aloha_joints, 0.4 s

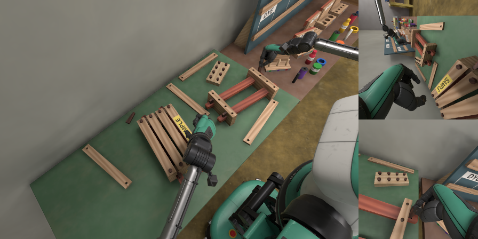R joints 102 95 -96 106 81 -46 37, 516 -446 117, 11 25 -96, 96 -29 3, 0, tips 15 44 123, 18 52 126, 7 44 68, -10 41 61, -22 40 55. L joints 117 71 -96 137 80 -42 -39, 458 97 223, 74 -2 -67, 10 99 9, 20, tips 15 -23 124, 16 -71 126, 6 -44 74, -10 -40 66, -21 -39 59. Torso joints 204. Base. Camera 227 330 828, 42 -32 -85, -68 -73 -6
[2.048, 1.241, -1.678, 2.398, 1.404, -0.737, -0.689, 0.20, 0.015, -0.023, 0.124, 0.016, -0.071, 0.126, 0.006, -0.044, 0.074, -0.010, -0.040, 0.066, -0.021, -0.039, 0.059, 1.787, 1.653, -1.673, 1.847, 1.408, -0.800, 0.640, 0.00, 0.015, 0.044, 0.123, 0.018, 0.052, 0.126, 0.007, 0.044, 0.068, -0.010, 0.041, 0.061, -0.022, 0.040, 0.055, 0.204, 0.000, 0.000, 0.000]

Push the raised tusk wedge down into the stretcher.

[2.050, 1.232, -1.677, 2.392, 1.405, -0.740, -0.687, 0.21, 0.015, -0.023, 0.124, 0.015, -0.071, 0.125, 0.006, -0.044, 0.074, -0.010, -0.040, 0.065, -0.022, -0.039, 0.060, 1.765, 1.648, -1.694, 1.844, 1.390, -0.774, 0.650, 0.00, 0.020, 0.081, 0.101, 0.026, 0.010, 0.098, 0.007, 0.044, 0.064, -0.010, 0.042, 0.057, -0.021, 0.041, 0.052, 0.203, 0.000, 0.000, 0.000]
